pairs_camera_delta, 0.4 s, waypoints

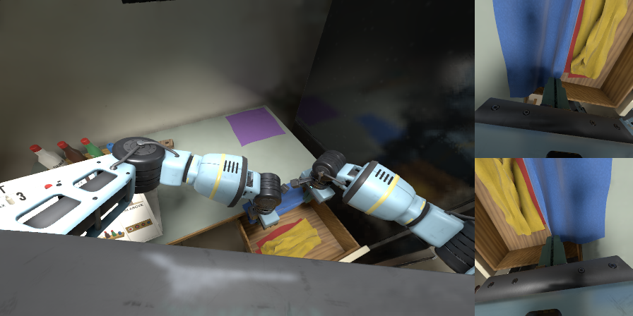R 266 156 663, 0 64 76, -39 -70 59, 2. L 79 219 611, 0 65 76, 39 70 -60, 2. Base. Head 5 50. Camera 1406, 0 -64 -77

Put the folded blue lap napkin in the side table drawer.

R: position x=+36 y=+98 z=-7 rotation rx=+0.6 ry=-0.3 rz=-0.4 grip=+1 | L: position x=+35 y=+96 z=-9 rotation rx=-0.5 ry=-0.3 rz=-0.4 grip=+1
